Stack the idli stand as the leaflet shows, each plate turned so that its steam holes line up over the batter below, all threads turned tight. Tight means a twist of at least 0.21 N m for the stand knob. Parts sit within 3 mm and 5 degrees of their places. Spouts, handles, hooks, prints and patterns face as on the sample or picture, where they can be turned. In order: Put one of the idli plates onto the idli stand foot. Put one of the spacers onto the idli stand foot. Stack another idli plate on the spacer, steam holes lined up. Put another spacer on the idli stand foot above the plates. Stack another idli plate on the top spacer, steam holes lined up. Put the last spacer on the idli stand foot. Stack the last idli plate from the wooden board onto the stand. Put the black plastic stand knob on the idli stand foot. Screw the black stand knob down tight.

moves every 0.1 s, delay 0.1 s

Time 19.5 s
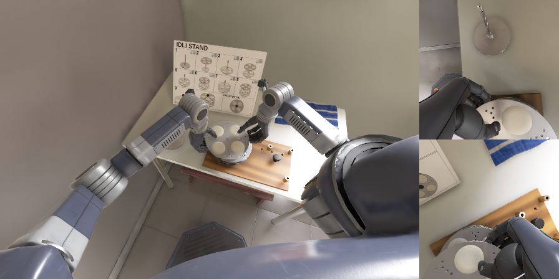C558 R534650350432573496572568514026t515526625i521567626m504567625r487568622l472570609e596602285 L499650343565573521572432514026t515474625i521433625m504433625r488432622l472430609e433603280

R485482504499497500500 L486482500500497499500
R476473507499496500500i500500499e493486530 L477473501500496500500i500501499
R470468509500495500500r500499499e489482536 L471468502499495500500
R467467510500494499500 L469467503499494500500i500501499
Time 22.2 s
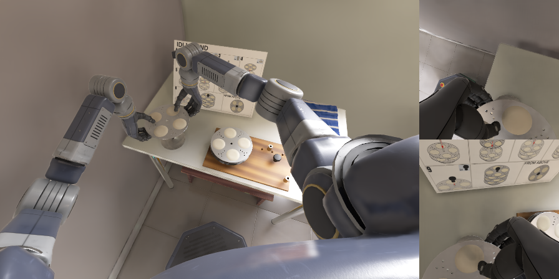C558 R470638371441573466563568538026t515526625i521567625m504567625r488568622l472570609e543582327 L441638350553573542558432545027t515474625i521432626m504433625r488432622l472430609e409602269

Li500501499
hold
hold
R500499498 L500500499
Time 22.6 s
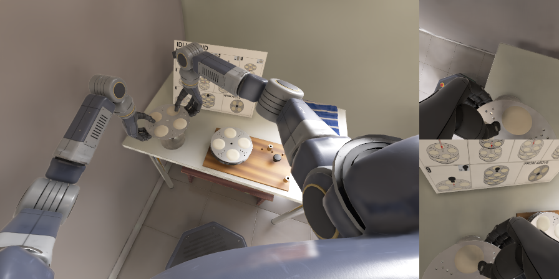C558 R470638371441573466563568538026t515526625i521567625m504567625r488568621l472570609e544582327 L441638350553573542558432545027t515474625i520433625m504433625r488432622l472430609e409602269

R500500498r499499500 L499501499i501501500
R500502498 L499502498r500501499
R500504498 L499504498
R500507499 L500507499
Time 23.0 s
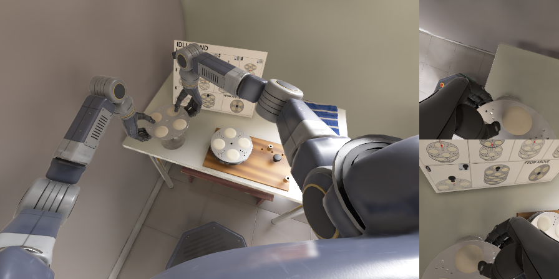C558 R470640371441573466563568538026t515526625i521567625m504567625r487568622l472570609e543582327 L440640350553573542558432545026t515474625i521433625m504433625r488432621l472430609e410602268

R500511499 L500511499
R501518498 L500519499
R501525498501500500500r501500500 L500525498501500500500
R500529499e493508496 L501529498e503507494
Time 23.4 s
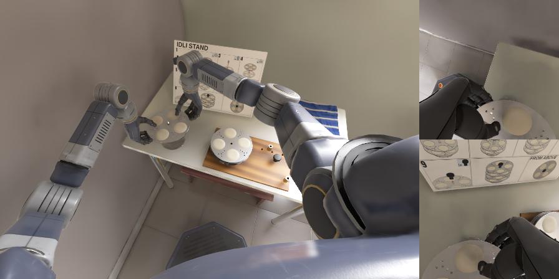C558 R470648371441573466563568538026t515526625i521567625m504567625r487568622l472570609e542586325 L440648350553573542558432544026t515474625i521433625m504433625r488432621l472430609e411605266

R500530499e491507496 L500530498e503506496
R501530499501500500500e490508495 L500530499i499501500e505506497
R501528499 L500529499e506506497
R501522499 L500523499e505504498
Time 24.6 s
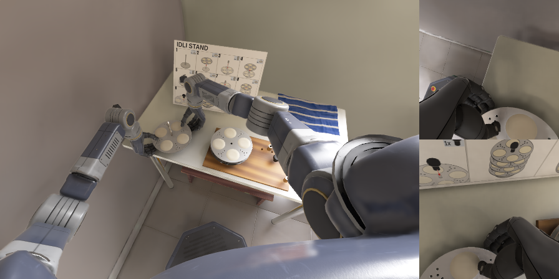C558 R474667374441574466563568539026t515526625i521567625m504567625r487568622l472570609e538591323 L436667347553573543558432544027t515474625i521433625m504433625r488433621l472430609e412611260

R505499501 L497499497
hold
hold
R500499499 L500499499
hold
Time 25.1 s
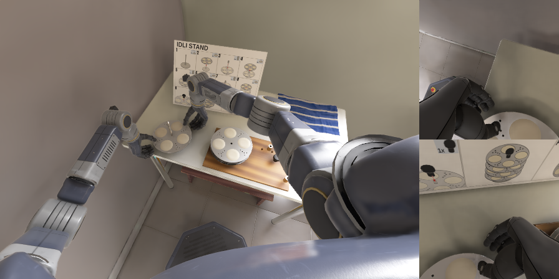C558 R475667374441574466563568539026t515526625i521568625m504567625r487568622l472570609e538591323 L435667347553573543558431543027t515474625i521432625m504433625r488433621l472430609e412611259

R500498499 L500498498
R503493500 L499495497500499500500
R505486502t500498500i500502500m500503500r501503500l500503500 L498489495501498499500
R509475504 L497480493502498499500
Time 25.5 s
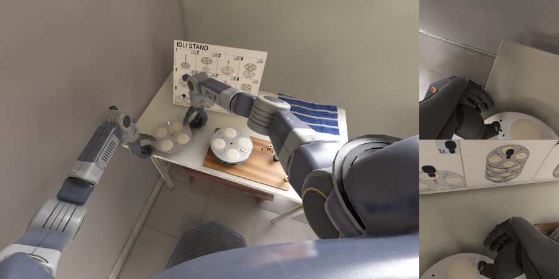C558 R475665375441574467563567539026t515526625i521568625m504567625r487568622l472570609e540590323 L435665346553573544558431544027t515474625i521432625m504433625r488433621l472430609e411612258

R512467505501499500500r500502500l500502500 L496473490503497498500r500499500
R517469501503495502500 L495468488503496498500e492501489
R521477495504491503500 L494466488503496498500e491500490
R528488490506487504500e540504494 L494466488504496497500e493500491
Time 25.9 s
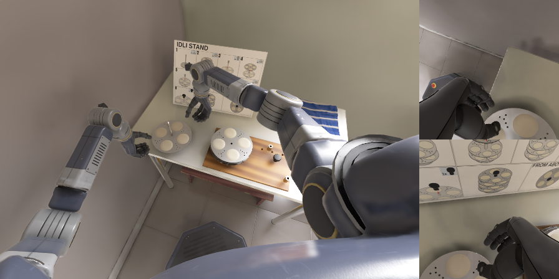C558 R481653376442574466559567544031t515524625i521570625m504570625r487570622l472572609e551588324 L432653342552569550554428544027t515474625i521432625m504433625r487432621l472430609e408613253

R532497487508485504500 L495467488504496497500
R533500486509484505500 L495467488503496498500
R533500486509483505500 L495468488503496498500
R533500486509483505500 L495471490503496498500
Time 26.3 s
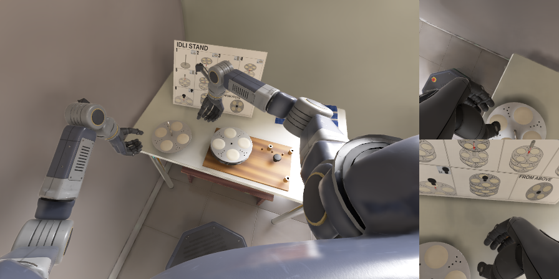C558 R495651371445575462543564564031t515524625i521570625m504570625r487570622l472572609e571593316 L430639338551565557548424543027t515474625i521432625m504433625r487432621l472430609e406613249

R533500486509484505500e535509475 L496477492502497498500
R533500486509484505500 L497486495
R533500486508484505500 L498494497501499499500
R533500486508483505500
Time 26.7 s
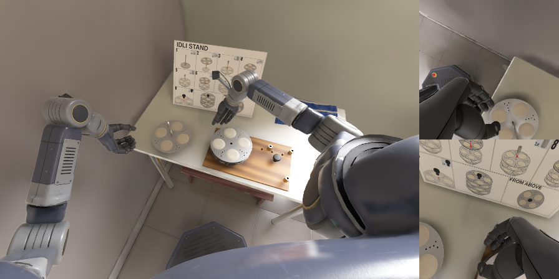C558 R509652366449576460520556580031t515524625i521570625m504570625r487570622l472572609e585598304 L428631335551562560545422543027t515474625i521432625m504433625r487432621l472430609e405613249

R533500486509483505500 L500499499
R533500486509484504500e521505471
R532500485509484504500e519503472
R532499486509483505500
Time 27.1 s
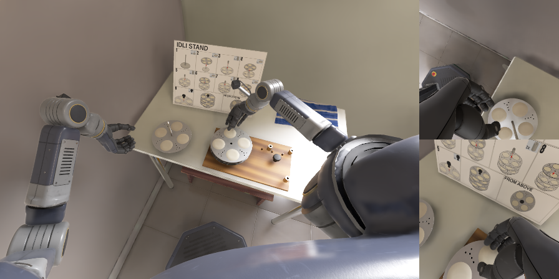C558 R524652360454578458496545589031t515524625i521570625m504570625r487570622l472572609e595601290 L428630335551561561544421542027t515474625i521432625m504433625r487432621l472430609e405613249

R533499486509483505500
R533500486509483505500
R533500486509483505500
R533500486509483504500
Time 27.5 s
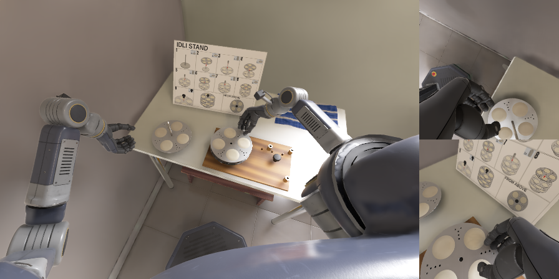C558 R538652354458581458470531590031t515524625i521570625m504570625r487570622l472572609e599603278 L428630335551561561544421543027t515474625i521432625m504433625r487432621l472430609e405613249

R533500486509483504500
R532500485509483505500
R533500485509483505500
R532503486509483504500e505497494
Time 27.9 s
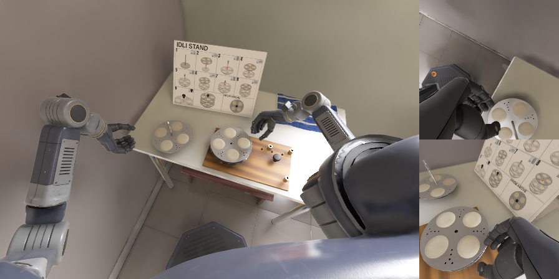C558 R553652348463584460447516583031t515524625i521570625m504570625r487570622l472572609e600604271 L428630335551561561544421543027t515474625i521432625m504433625r487432621l472430609e405613249

R530508487508484504500e504497498
R525511489508485504500e500499501
R519512491507488503500e499500504
R511509494504492502500
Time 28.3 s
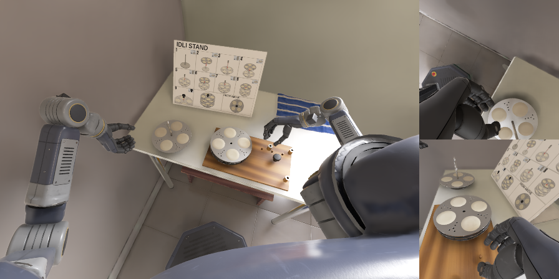C558 R565656344466586462429502570031t515524625i521570625m504570625r487570622l472572609e601603271 L428630336551561561545421542027t515474625i521432625m504433625r487432621l472430609e405613249

R505505497502496501500
hold
hold
hold
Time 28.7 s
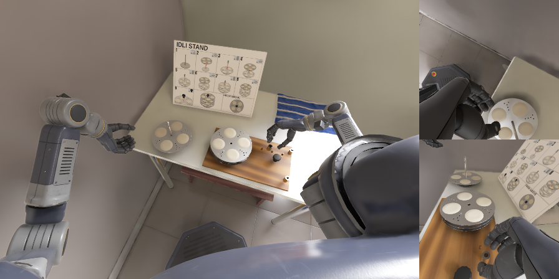C558 R568658343467587463425500566031t515524625i521570625m504570625r487570622l472572609e601603271 L428630335551561561545421543027t515474625i521432625m504433625r487432621l472430609e405613249

hold
hold
R499500499 L499500499
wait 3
R497502500
R495505501
R495509502
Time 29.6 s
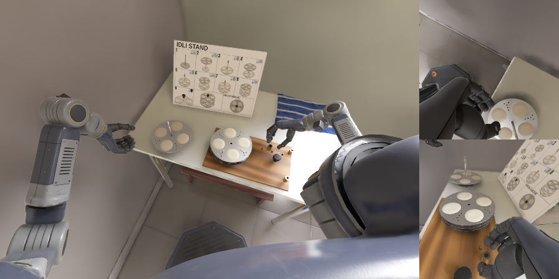C558 R567660343467587463425500566031t515524625i521570625m504570625r487570622l472572609e600604272 L428630336551561561545421543027t515474625i521432625m504433625r487432621l472430609e405613249

R496513502t500505500i500496500m500495500r500496500l500496500
R497515501t500506500i500495500r500495500l500495500
R499514499t500506500i500495500m500494500r500495500l500495500
R500509499t500505500i500495500m500494500r500495500l500495500
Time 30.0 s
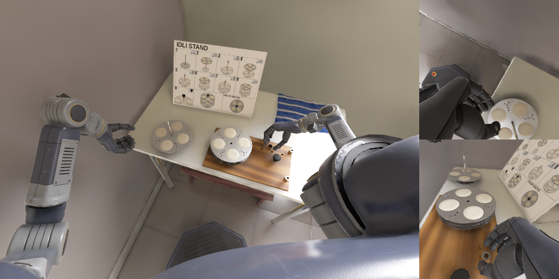C558 R565666344467587463425500566022t515529625i521566625m504566626r487566622l472568609e598606274 L428630335551561561545421543027t515474625i521432625m504433625r487432621l472430609e405613249

R500503499t500504500i500495500m500494500r500495500l500495500
Rt499505500i500495500m500494500r500495500l500495500
Rt499506500i500494500m500494500r500495500l500495500
Rt499501500i500498500m500494500r500495500l500495500
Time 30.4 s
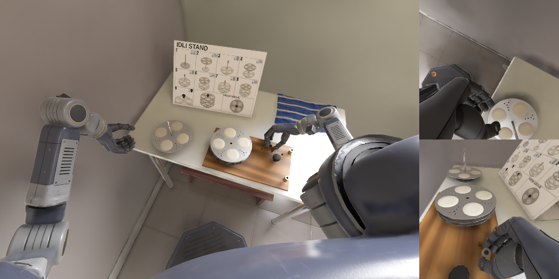C558 R566667344467587463425500566013t516531625i521560626m504559626r487560622l472562609e598606274 L428630336551561561545421542027t515474625i521432625m504433625r487432621l472430609e405613249

Rt499505498i500498499m500499499r500493500l501493500
Rt499511496i500496498m500499498
R499501498t499516495i499494498m500499498
R499495498m500497499
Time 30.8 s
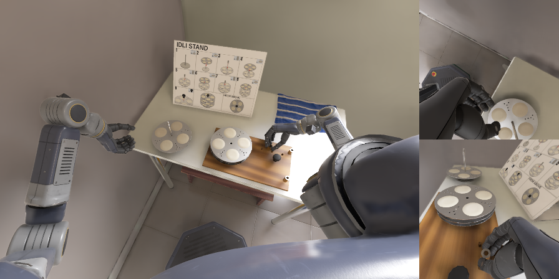C558 R566667344467587463425500566011t517532625i521560625m504558625r487553622l473555609e598606274 L428630336551561561544421543027t515474625i521432625m504433625r487432621l472430609e405613249

R498487499t500513496m500496498
R495477500500501500500t501510497
R488471500500503500500t501508498e507495493
R476472501500507500500e504499488
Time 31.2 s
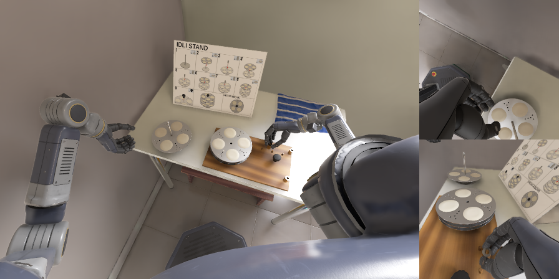C558 R564660344467587463426500567011t516534624i521561626m503558625r487553622l473555609e599605271 L428630335551561561545421543027t515474625i521432625m504433625r487432621l472430609e405613249

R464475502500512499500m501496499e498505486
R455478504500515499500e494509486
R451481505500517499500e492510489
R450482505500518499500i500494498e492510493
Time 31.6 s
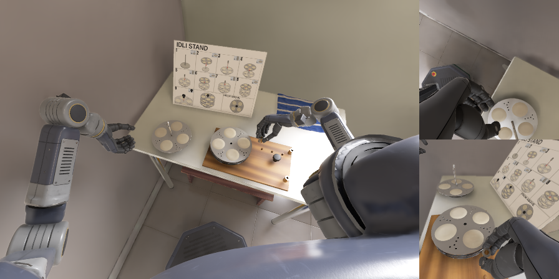C558 R548650347462587470439501579011t516533625i521560626m504558626r487553622l473554609e598608266 L428630336551561561545421542027t515474625i521432625m504433625r487432621l472430609e405613249

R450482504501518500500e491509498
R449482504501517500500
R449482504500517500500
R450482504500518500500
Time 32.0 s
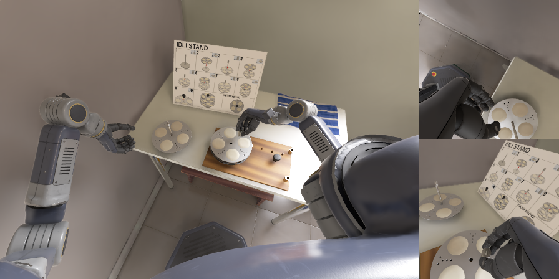C558 R525643349456588481462501592004t516537624i521557625m504556625r487553622l473554609e593612268 L428630336551561561544421543027t515474625i521432625m504433625r487432621l472430609e405613249

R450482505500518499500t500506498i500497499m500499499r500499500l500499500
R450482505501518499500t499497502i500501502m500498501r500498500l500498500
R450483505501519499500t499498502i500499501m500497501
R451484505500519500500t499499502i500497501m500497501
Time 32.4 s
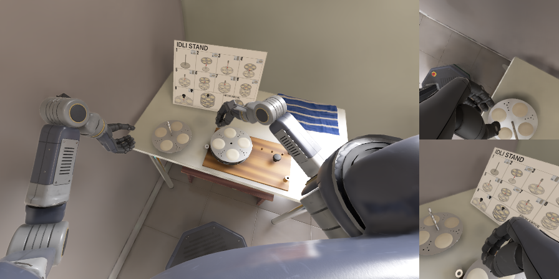C558 R503635352454589493487501599000t516540623i521555625m504554625r487551622l473553609e581618279 L428630336551561561545421543027t515474625i521432625m504433625r487432621l472430609e405613249

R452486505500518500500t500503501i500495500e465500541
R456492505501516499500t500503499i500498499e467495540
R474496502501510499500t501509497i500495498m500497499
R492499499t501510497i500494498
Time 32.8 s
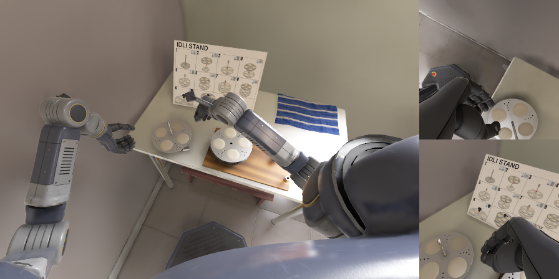C558 R484631355455589504511501599000t515541625i521552625m504551625r487551622l473553609e568617293 L428630335551561561544421543027t515474625i521432625m504433625r487432621l472430609e406613249

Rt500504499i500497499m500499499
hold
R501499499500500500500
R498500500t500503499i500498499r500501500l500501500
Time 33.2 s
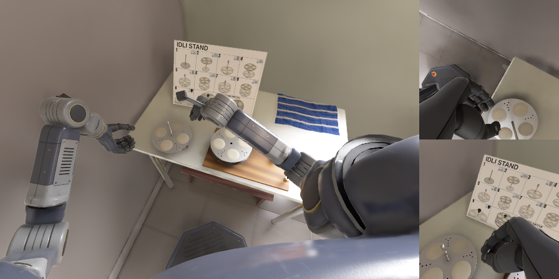C558 R483630355455589505513501599000t515542624i521552625m504550625r487551622l473553609e568617293 L428630335551561561544421542027t515474625i521432625m504433625r487432621l472430609e405613249

R494502500500500501500t500497500i500503500m500505501r500506500l499506500
R488504500501501502500t500488500i500511500m500513501r500514500l499511500
R480506501501502502500t500485500i500514500m500516500r501511500l499514500
R473508502501502503500r500509500l499511500
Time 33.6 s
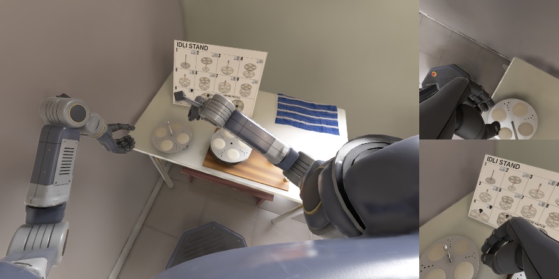C558 R480632355454589506514500599008t515536624i521559625m504559625r487560622l472561609e565617295 L428630335551561561544421543027t515474625i521432625m504433625r487432621l472430609e405613249

R469510503501503504500r500506500l501507500
R470510503501503504500t500497500e483497511
R475508502501502504500
R482505501501502503500
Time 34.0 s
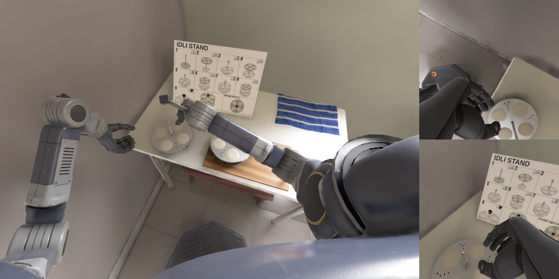C558 R467636357450586509518500598025t515527624i521567625m504567625r487568622l473570609e557616299 L428630335551561561544421543027t515474625i521432625m504433625r487432621l472430609e406613249

R490503500
hold
R500500499
hold
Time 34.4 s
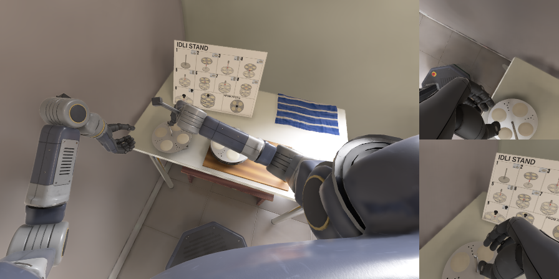C558 R462637357448585510519500598026t515526624i521567625m504567625r487568622l473570609e555616299 L428630335551561561544421543027t515474625i521432625m504433625r487432621l472430609e406613249

hold
hold
hold
R501499499
R502499499
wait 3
R497503500
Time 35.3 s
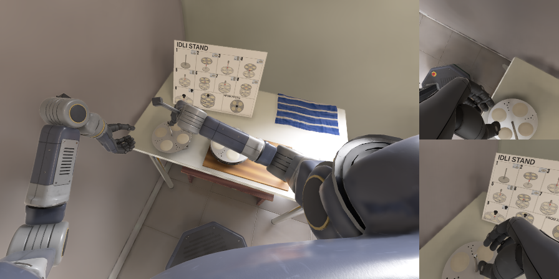C558 R463637357448585510519500598026t515526624i521567625m504567625r487568622l473570609e555617299 L428630335551561561544421543027t515474625i521432625m504433625r487432621l472430609e406613249

R494507500
R492511501
R492515501t500505500i500496500m500497500r500495500l500496500
R493515501i500495500m500496500l500495500
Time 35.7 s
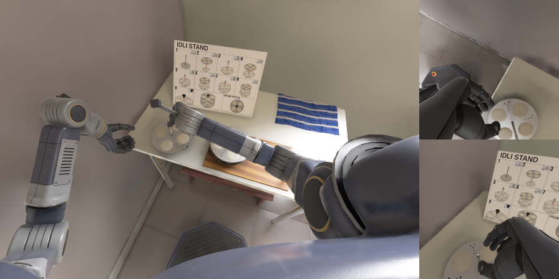C558 R460641358448585510519500598026t515526624i521567625m504567625r487568622l473570609e553617299 L428630335551561561544421543027t515474625i521432625m504433625r487432621l472430609e406613249

R494513500t500505500i500495500m500496500r500495500l500495500
R496508500t500504500i500495500m500496500r500495500l500495500
Rt500504500i500495500m500496500r500495500l500495500
R500500499t500504500i500494500m500496500r500494500l500495500
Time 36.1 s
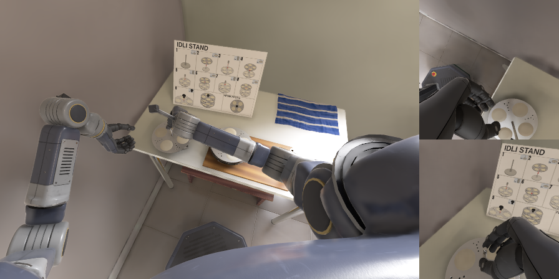C558 R457646358448585510519500598014t515532624i521561626m504562625r487561622l472563609e552617299 L428630335551561561544421543027t515474625i521432625m504433625r487432621l472430609e406613249

Rt500504500i500494500m500496500r500494500l500495500
Rt500504500i500494500m500496500r500494500l500495500
Rt500504500i500494500m500496500r500495500l500494500
Rt500499500i499499499m500495500
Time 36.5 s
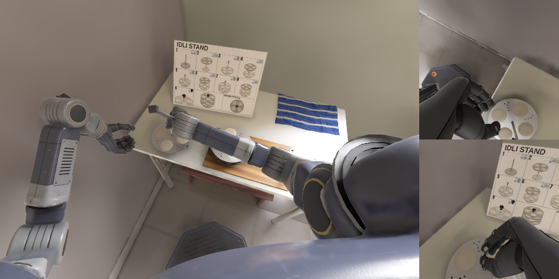C558 R457646358448585510519500598005t515536625i522555626m504557625r487554622l472556609e552617299 L428630335551561561544421542027t515474625i521432625m504433625r487432621l472430609e406613249

Ri499499499m500495500
R501499499i499499498m500495500 L501499501
R501497499t501515496i500490497m500499499r500495500l500496500 L501499503500501501500
R501493499t503527490i499484494m500498497e501496506 L501497509499503502500
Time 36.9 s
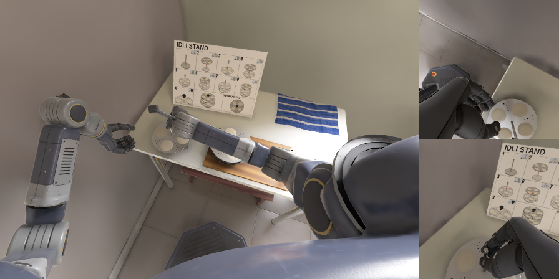C558 R457646358448585510519500598003t515534625i521553626m504551625r487551622l472553609e552617299 L428630336551561561545421542027t515474625i521432625m504433625r487432621l472430609e406613249

R501489501t504533485i498480492m500495496 L500495516498504503500
R501490507i497480491m500493496 L501494523497505504500
R501490514t507531485m501492496 L501494527497506504500
R502493521t509531485 L501493528497507504500
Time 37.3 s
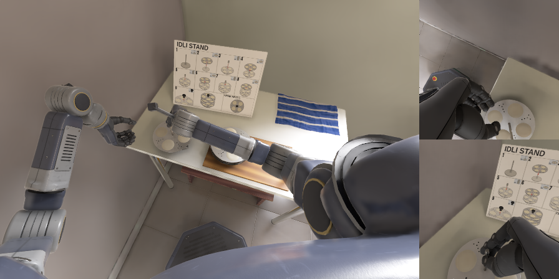C558 R457644360449585510519501598000t511538624i522549625m504553625r487547622l472549609e552615302 L428629344552566555551425542027t515474625i521432625m504433625r487432621l472430609e404605260

R504492527i497485493m501491495 L501493528497507504500
R504493530 L501493528497507505500
R504495530t512530486m500489494e496486516 L502493527498506505500
R503498524e496488513 L502494526498506505500
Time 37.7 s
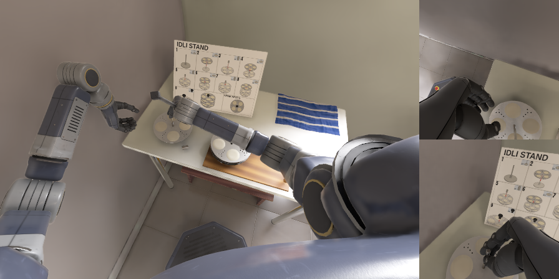C558 R458643372449585509519501598000t509539623i521549625m504554625r487547622l472549609e550610307 L428626356553572545560431540027t515474625i521432625m504433625r487432621l472430609e406594273

R502499518e496492509 L501494524497506504500
R502501510t513530486e497496505 L500495517498504503500
R501505503t510523491i498487495m501492496e498499502 L500496509500502502500
R501505499t503508498i499495498m500498499 L500498502500501501500
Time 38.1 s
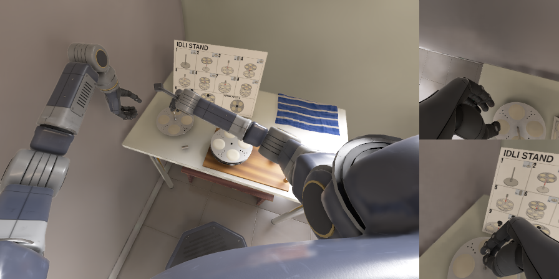C558 R459645380448585510519500598000t511539624i521551626m503554625r487547622l472549609e549608309 L428625365552576539566435538027t515474625i521432625m504433625r487432621l472430609e410586280

R500504498t499499500i500499500m500501501r500501500l500501500 L501498499
Rt499498499i501500499m500503500r500503500l500503500
R501504498t499497499i500503500m500504500r500504500l500504500 L500500500
Rt500496500i500505500m500505500r500505500l500505500
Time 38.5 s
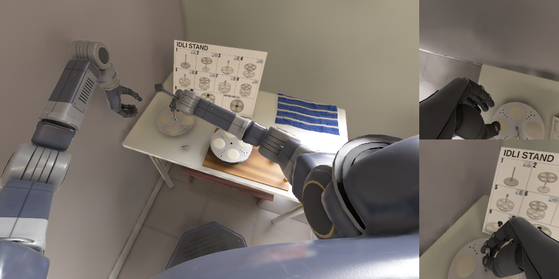C558 R458645381448585510519500598002t510537624i521552626m503556625r487548622l472551609e549609310 L428624367552576538567436537027t515474625i521432625m504433625r487432621l472430609e410585282

Rt502489501i500516500m500512501r500519501l500515500
Rt503491501i500515499m500510500r500517501l500513500
Rt503494500i500509499r500511499l500508500
Rt503498500r500504499l500506500
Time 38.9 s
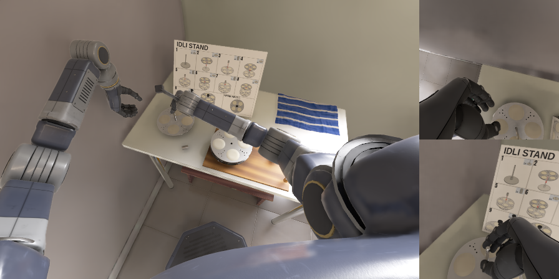C558 R459646380448585510519500598025t513527624i521567625m503567625r487566623l472565609e549609309 L428624367552576538567436537027t515474625i521432625m504433625r487432621l472430609e410585282

Rm501500500
hold
hold
hold
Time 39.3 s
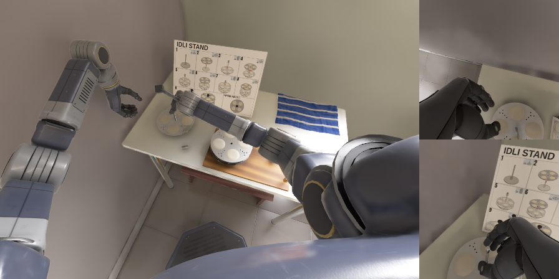C558 R459646380448585510519500598027t515526624i521568625m504567625r487568622l472569609e549609309 L428624367552576538567436537027t515474625i521432625m504433625r487432621l472430609e410585282

L501500499
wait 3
R502495499
R504489499t500497500i500502500m500503500r500503500l500504500
R508479500
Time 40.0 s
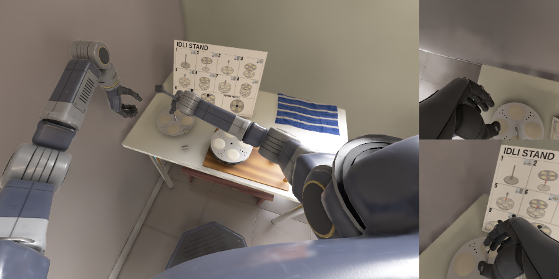C558 R459645380448585510519500598027t515526624i521568625m504567625r487568622l472569609e550609309 L428625367552576538567436537027t515474625i521432625m504433625r487432621l472430609e410585282

R510473500t500498500
R509474497500499497500
R506480492500498493500e502488511
R503491487501496488500
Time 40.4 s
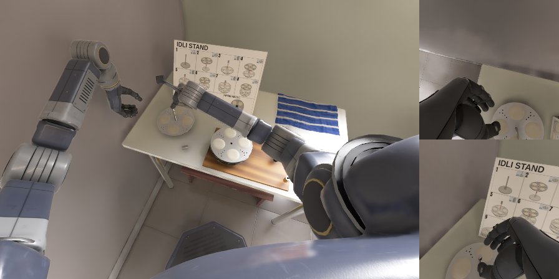C558 R463635380451586510518499598031t515524624i521570625m504570625r487571622l472573609e552606312 L428625367552576538567436537027t515474625i521432625m504433625r487432621l472430609e410585282

R502503483501495484500
R501509481501495482500
R501511480500495481500
R501512480500495481500
